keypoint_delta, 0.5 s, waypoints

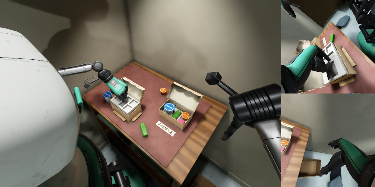R 265 391 206, 0 100 0, 89 0 45, 96, tips 15 -12 123, 21 106 124, 4 106 125, -13 107 122, -28 104 102. L -145 591 509, 17 98 8, -74 7 67, 0, tips 16 -38 124, 17 -56 126, 6 -45 63, -10 -43 56, -22 -42 51. Base. Camera 687, -5 73 68, 100 7 0

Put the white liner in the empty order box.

R500500500 L500554499500500501500500501t501491498i501510497m500501501r500501500l501500500 B500500500
